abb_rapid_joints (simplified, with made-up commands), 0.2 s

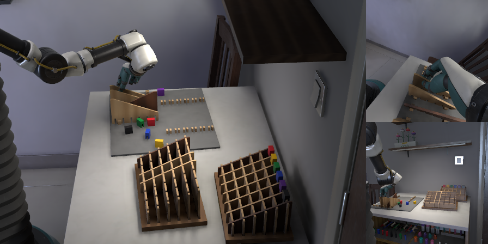R joints 41 7 54 50 -91 -50, 543 -149 93, -30 25 -92, 56 83 5, 0, tips 15 38 124, 24 53 126, 6 54 125, -10 40 64, -21 39 58. Torso joints 442. Base. Camera -383 -1709 1067, 52 67 -53, 79 -62 -1
MoveAbsJ [41.3,7.0,54.1,50.2,-91.3,-50.1], v10, fine, tool0;
g_MoveTo 0.4;
Set_thumb [14.9,38.3,124.1];
Set_index [24.1,53.2,125.8];
Set_middle [5.9,54.2,124.7];
Set_ring [-9.5,40.0,63.9];
Set_little [-21.1,39.0,57.6];
Set_torso [441.8];
Set_base [0.0,0.0,0.0];

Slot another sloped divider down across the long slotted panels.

MoveAbsJ [40.8,7.2,57.8,50.6,-93.4,-47.8], v80, fine, tool0;
g_MoveTo 0.0;
Set_thumb [17.0,54.9,117.7];
Set_index [21.4,44.4,122.2];
Set_middle [5.9,46.8,121.2];
Set_ring [-9.5,40.0,60.8];
Set_little [-20.2,40.0,54.6];
Set_base [0.1,0.1,0.0];
